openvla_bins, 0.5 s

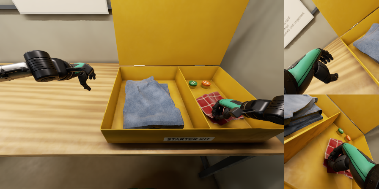R 359 105 497, 0 70 72, -9 -71 70, 1, tips 15 42 123, 21 57 124, 4 59 125, -13 57 122, -27 59 109. L -243 -57 489, 0 53 85, 0 85 -53, 50, tips 15 -14 124, 21 -79 125, 4 -79 125, -12 -79 121, -28 -82 110. Base. Head 0 35. Camera 1281, 0 -73 -69

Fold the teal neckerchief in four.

128 132 111 119 128 128 59 128 122 129 128 133 129 128 131 128 128 132 128 128 132 128 128 128 128 128 128 128 134 128 128 128 128 128 128 128 128 128 128 128 128 128 128 128 128 128 128 128 128
